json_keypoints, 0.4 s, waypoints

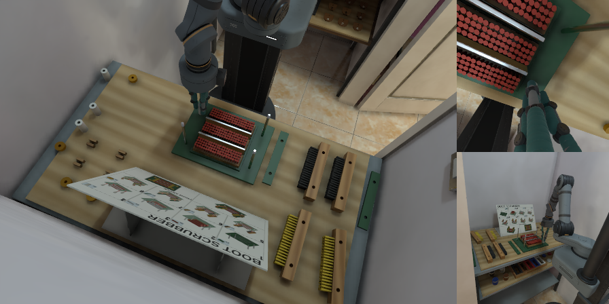R 433 -21 62, -1 0 -100, 94 -35 -1, 19. Base. Camera 887 205 838, -40 -11 -91, -37 93 5
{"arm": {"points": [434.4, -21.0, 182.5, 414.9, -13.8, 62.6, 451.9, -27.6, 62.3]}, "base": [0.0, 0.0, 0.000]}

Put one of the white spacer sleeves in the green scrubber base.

{"arm": {"points": [434.1, -21.0, 176.5, 407.8, -11.2, 56.7, 459.0, -30.3, 56.3]}}
